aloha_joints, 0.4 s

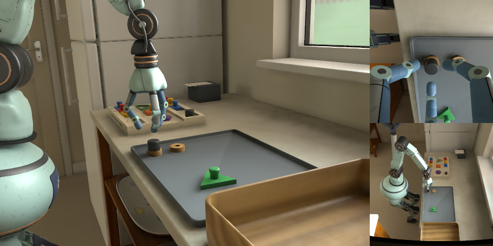R joints 15 4 135 6 32 10, 292 -79 82, 0 1 -100, 87 -50 -1, 44, tips 0 -30 146, 25 15 146, -26 15 146. Torso joints 209. Base. Camera 43 -945 321, 36 90 -26, 92 -38 -5
[0.258, 0.066, 2.350, 0.107, 0.561, 0.174, 0.31, 0.000, -0.030, 0.146, 0.025, 0.015, 0.146, -0.026, 0.015, 0.146, 0.209, 0.000, 0.000, 0.000]

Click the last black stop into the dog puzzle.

[0.304, 0.086, 2.343, 0.108, 0.548, 0.115, 0.31, 0.000, -0.030, 0.146, 0.026, 0.015, 0.146, -0.026, 0.015, 0.146, 0.209, 0.000, 0.000, 0.000]
